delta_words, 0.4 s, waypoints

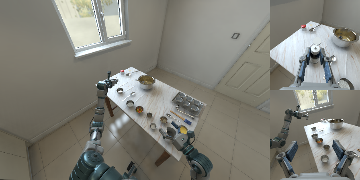R 192 538 255, -49 7 87, 87 16 47, 96. L -195 546 721, 25 41 88, 96 1 -28, 25. Base. Head 34 43. Camera 748, 0 69 73, 100 0 0

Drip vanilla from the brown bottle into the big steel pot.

R right 0 tipaway 0 L right 0 tipaway 0 close 6 B543535406
